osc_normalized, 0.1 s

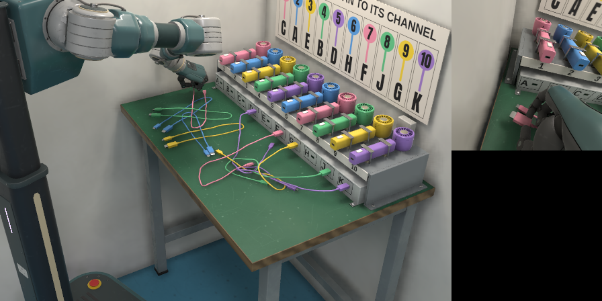R 622 74 33, 20 28 -94, 80 -60 0, 4, tips 17 33 106, 18 60 108, 7 43 66, -9 40 58, -21 40 53. Base. Camera -606 -1108 892, 64 54 -55, 64 -76 0

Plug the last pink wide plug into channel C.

[-0.019, -0.081, 0.029, -0.004, 0.003, -0.154, 1.00, 0.003, 0.009, -0.003, 0.000, 0.000, 0.000, 0.000, 0.000, 0.000, 0.000, 0.000, 0.000, -0.001, 0.004, -0.007, 0.000, 0.000, 0.000]
